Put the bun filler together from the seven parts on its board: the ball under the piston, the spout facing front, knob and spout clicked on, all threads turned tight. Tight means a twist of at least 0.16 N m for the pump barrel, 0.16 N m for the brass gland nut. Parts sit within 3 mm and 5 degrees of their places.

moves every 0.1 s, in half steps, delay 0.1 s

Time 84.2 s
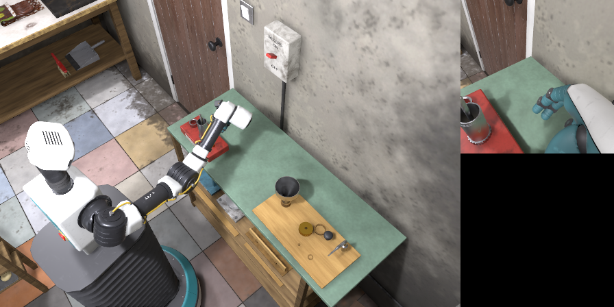C553 R474816523453587511537508593071t514503625i524590625m507590625r490540566l478539560e433798445

R581498433494526490500
R581500430494526490500
R580500428494524490500
R579498426494522490500
R577498423494520490500
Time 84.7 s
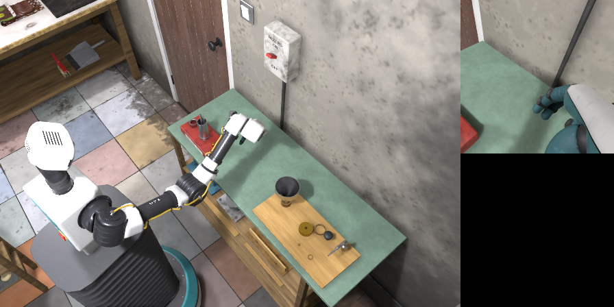C553 R498817504465592516559509580072t514503625i524590625m507590625r490540566l478539560e442803434

R575498422494518490500
R572496422494516490500
R571494420494514490500
R567496418494512490500
R568496415494510490500
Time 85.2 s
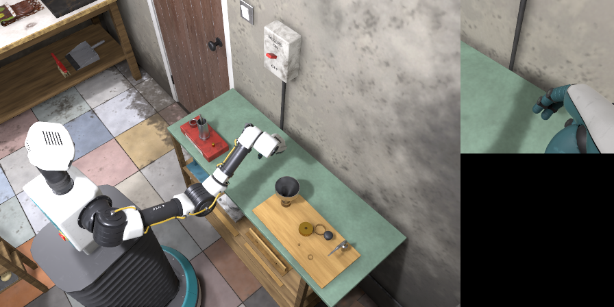C553 R516817486474595516569507572072t514503625i524590625m507590625r490540566l478539560e449803425

R566496416492508491500
R566496416492508491500
R563500415492508491500
R559506415494506490500
R553518417494502490500
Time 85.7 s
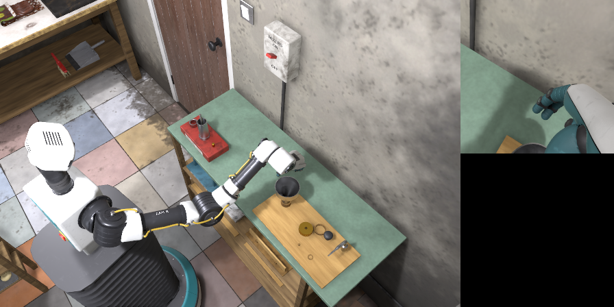C553 R533818464482598511575506566072t514503625i524590625m507590625r490540566l478539560e456800414

R546530418494498490500
R537540422494496490500
R530546426494494490500
R521556431495490491500
R516560434497488490500
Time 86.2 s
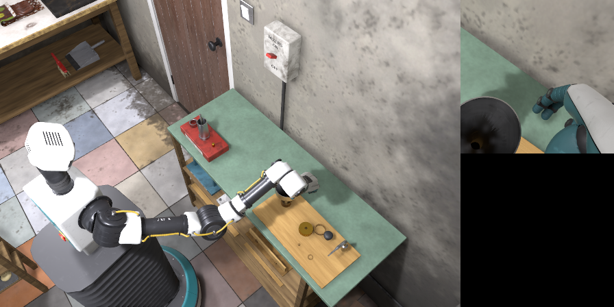C553 R545828443490599506573503568072t514503625i524590625m507590625r490540566l478539560e460801401

R511564437497486490500
R508564439497486490500
R507566442495486491500
R507564442496488493500
R506554452496490493500
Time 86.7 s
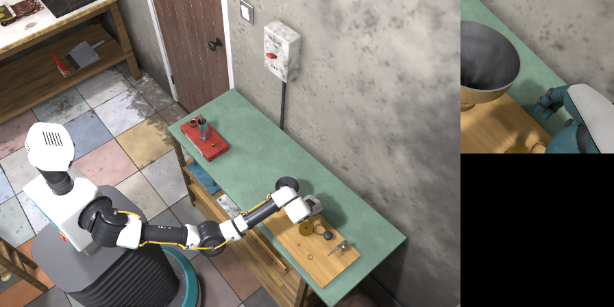C553 R549845428497600501565501576072t514503625i524590625m507590625r490540566l478539560e459806389

R502540461499492494500
R498520478500494496500
R497504490
hold
hold
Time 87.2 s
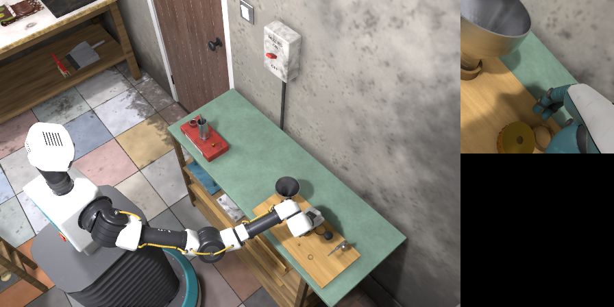C553 R550853421500600500561500580072t514503625i524590625m507590625r490540566l478539560e458808384

hold
hold
hold
R496494500
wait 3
R497508502
R495522503
R496534505
R495534503
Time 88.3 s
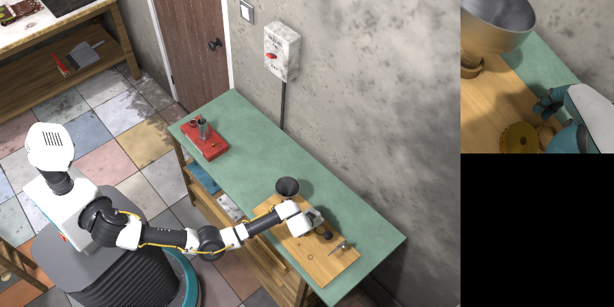C553 R550856422500600500561500580072t514503625i524590625m507590625r490540566l478539560e458808386

R496530500
R495524499
R496512500500500500500
hold
hold
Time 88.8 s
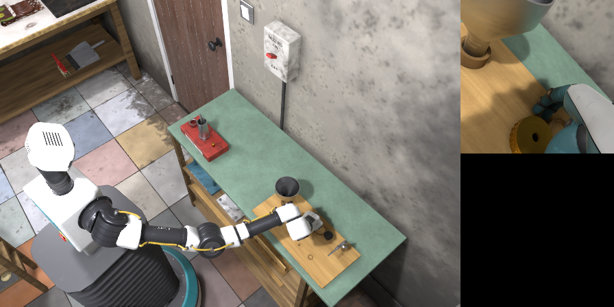C553 R550863422500600500561500580072t514503625i524590625m507590625r490540566l478539560e458808388

R495496499
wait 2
Rt501504500i500494500m500495500
hold
Rt500504500i500494500m500495500
Rt500504500i500494500m500495500
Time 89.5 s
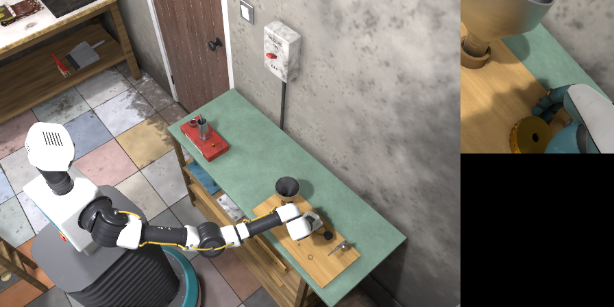C553 R550863422500600500561500580064t515506625i524585625m507586625r490540566l478539560e458808389

Rt500504500i500494500m500495500
Rt500504500i500494500m500495500
Rt500504500i499500500m500495500
Rt500504500m500495500
Rt500502500i500499500m500499500
Rt500507499i500495500m500497499r500500498l501501499
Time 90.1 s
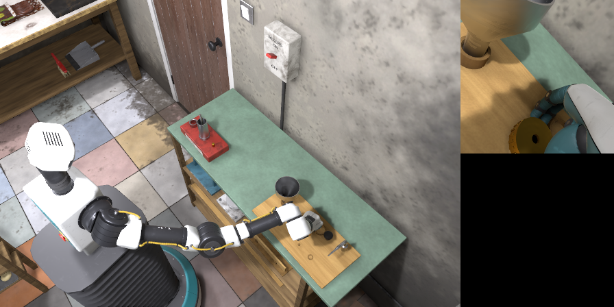C553 R550863422500600500561500580054t515511625i523580625m507579626r490540566l478539560e458808389

Rt501513499i500492500m499494499r500500497l501500497
Rt501515498m499493498
Rt501516498i499492499m500491498r500500497l501500497
Ri499492499r500500497l501500497
Ri499491499
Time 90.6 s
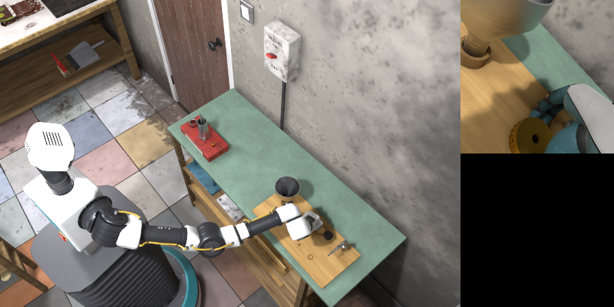C553 R550863422500600500561500580051t515512624i524578625m506579625r490540563l479539556e458808389

Rr500500497l500500498
hold
Ri499492499r500501497l500500498
R495482499
R495462499
R495434499r499501498l500501499
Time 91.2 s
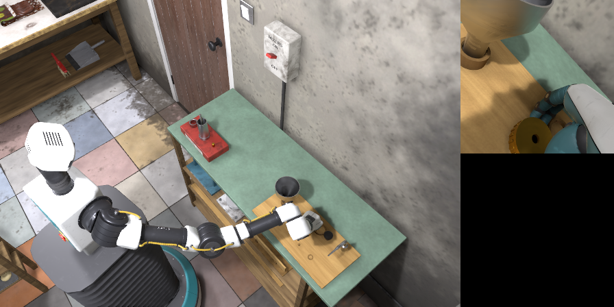C553 R550862422500600500561500580051t515512624i524578625m507579625r490540558l479539553e458808388

R495408499
R495392499
R496386500r500502499l500501499
R496386500
R497386499
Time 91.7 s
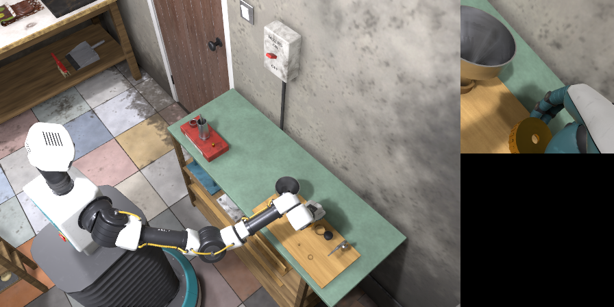C553 R550839422500600500561500579051t515512624i524578625m507579625r490542556l478541551e460806384

R496400500
R496418500
R495448499
R496474498
hold
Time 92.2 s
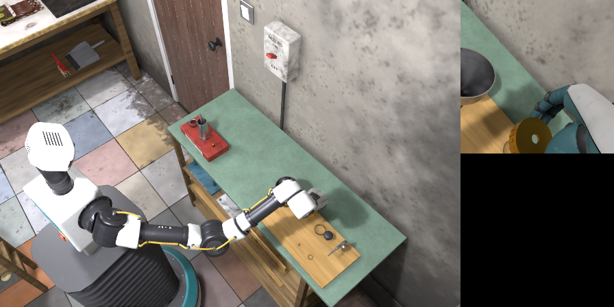C553 R550820422500600500561500579051t515512624i524578625m507579625r490543556l478541551e463798386

R496496500
hold
B500500501
B500500509
B500500524
B499501541
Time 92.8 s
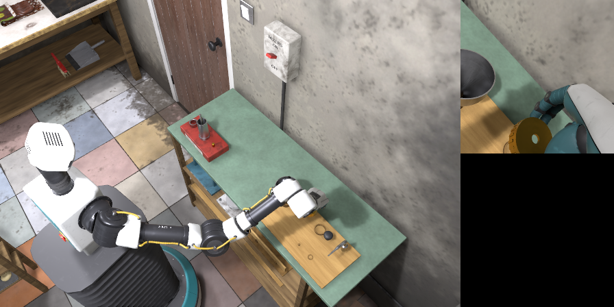C553 R549819423500600500560500580051t515512624i524578625m507579625r490543556l478541551e463797387

B499501555
B499502565
Rt500515499l500501500 B499501571
B498501571
B499501567
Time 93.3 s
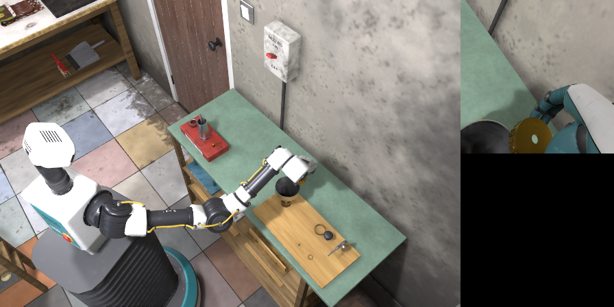C553 R542820463500600500543500590051t515512624i524578625m507579625r490543556l478541551e465797410

B499502557
B499501543
B499501526
hold
hold
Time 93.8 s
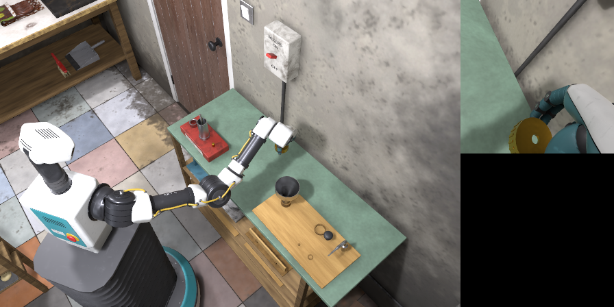C553 R529819497500600500526500596051t515512625i524578625m507579625r490543556l478542551e462797430

hold
hold
hold
R473492509500496500500
R450490521500490500500
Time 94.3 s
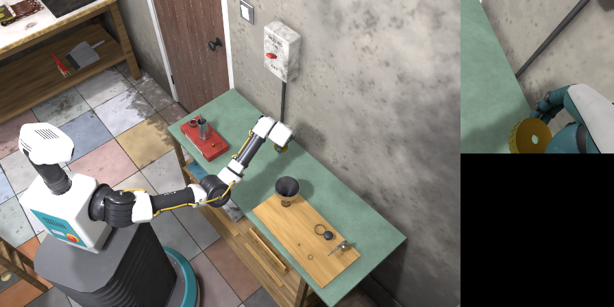C553 R529820497500600500526500596051t515512625i524578625m507578625r490543556l478542551e462797431

R426488536500484500500
R410486545500480500500
R399486549500478500500
R399486549500478500500
R401486548500478500500
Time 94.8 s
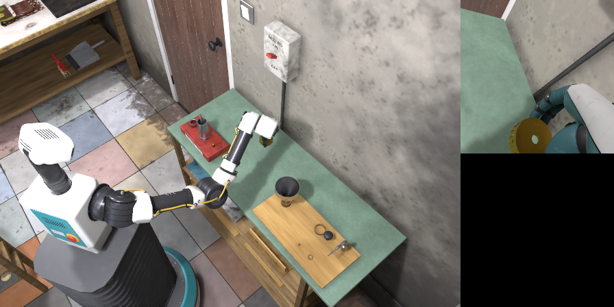C553 R511818506500600500513500599051t515512625i524578625m507578625r490543556l478542551e458804433

R401486548500478500500
R401484548500480500500
R400484551501480502500
R400484551501478502500
R400486551500478500500
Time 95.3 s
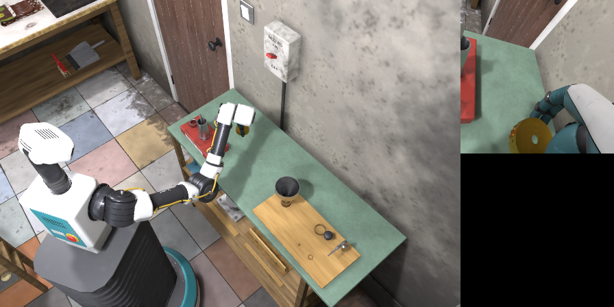C553 R486815519500600500495500600051t515512625i524578625m507578625r490543556l478542551e448810443

R401486548500478500500
R401484548500478500500
R401484548500478500500
R402484550500478500500
R402486550500480500500
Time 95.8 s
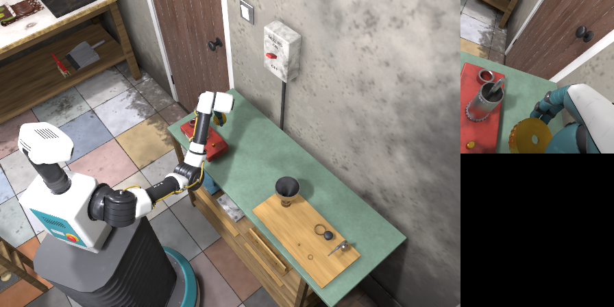C553 R462812532500600500475500597051t515512625i524578625m507578625r490543556l478542551e434810457

R406490545500480500500
R427500534500484500500
R456512520
R483510506500496500500
hold
